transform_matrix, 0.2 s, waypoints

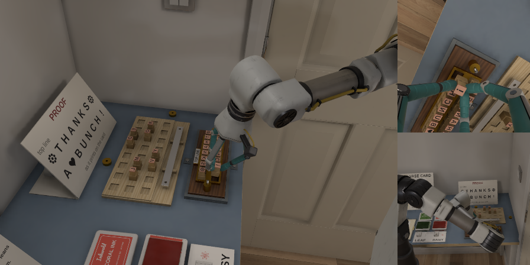R 379 -292 81, 24 -5 -97, 91 37 21, 9, tips 0 -19 199, 6 4 199, -5 5 199. Base. Camera 138 265 691, 36 -68 -64, -86 -50 5
matrix: -0.346 0.907 0.242 0.379 0.928 0.369 -0.054 -0.292 -0.138 0.206 -0.969 0.081; gripper: 0.009; thumb: 0.000 -0.019 0.199; index: 0.006 0.004 0.199; middle: -0.005 0.005 0.199
base: 0.000 0.000 0.000

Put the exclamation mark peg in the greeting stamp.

matrix: -0.343 0.909 0.239 0.378 0.930 0.365 -0.053 -0.292 -0.136 0.204 -0.970 0.068; gripper: 0.000; thumb: 0.000 -0.007 0.196; index: 0.001 -0.003 0.197; middle: 0.001 -0.005 0.196
